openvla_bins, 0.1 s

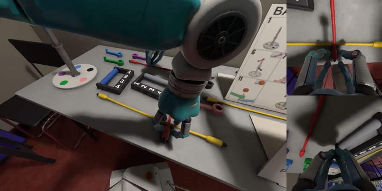R 33 -154 445, -35 73 59, -49 39 -78, 2, tips 0 -6 125, 8 0 125, 0 9 124, -8 0 125. L 71 79 263, -3 74 68, 93 -22 28, 32, tips 0 24 123, 22 0 123, 0 -22 123, -22 0 123. Base. Head -8 48. Camera 294, 0 -67 -74

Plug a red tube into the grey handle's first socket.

128 128 128 128 128 128 0 128 130 127 125 128 127 128 128 127 130 128 127 129 130 131 128 128 128 43 128 132 129 135 128 131 128 121 131 121 128 131 128 128 128 128 128
